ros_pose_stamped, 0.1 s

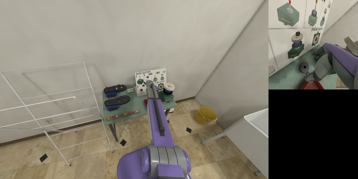R 681 -333 78, 0 -1 -100, 29 -96 0, 63, tips 15 9 122, 24 87 123, 6 86 123, -9 31 78, -19 32 71. Base. Camera 34 143 881, 67 -23 -70, -33 -95 0
pose: {position: {x: 0.6812, y: -0.3334, z: 0.0784}, orientation: {x: 0.989, y: 0.149, z: -0.002, w: 0.003}}
gripper: {position: 0.0625}
thumb: {thumb_x: 0.0151, thumb_y: 0.0088, thumb_z: 0.1223}
index: {index_x: 0.0241, index_y: 0.0866, index_z: 0.1232}
middle: {middle_x: 0.0058, middle_y: 0.0861, middle_z: 0.1229}
ring: {ring_x: -0.0085, ring_y: 0.0312, ring_z: 0.0780}
little: {little_x: -0.0186, little_y: 0.0318, little_z: 0.0707}
base: {forward: 0.0000, left: 0.0000, turn_left: 0.000}

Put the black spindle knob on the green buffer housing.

pose: {position: {x: 0.6806, y: -0.3340, z: 0.0595}, orientation: {x: 0.989, y: 0.150, z: -0.001, w: 0.002}}
thumb: {thumb_x: 0.0152, thumb_y: 0.0085, thumb_z: 0.1222}
index: {index_x: 0.0240, index_y: 0.0866, index_z: 0.1234}
middle: {middle_x: 0.0058, middle_y: 0.0862, middle_z: 0.1229}
ring: {ring_x: -0.0086, ring_y: 0.0311, ring_z: 0.0775}
little: {little_x: -0.0182, little_y: 0.0320, little_z: 0.0711}
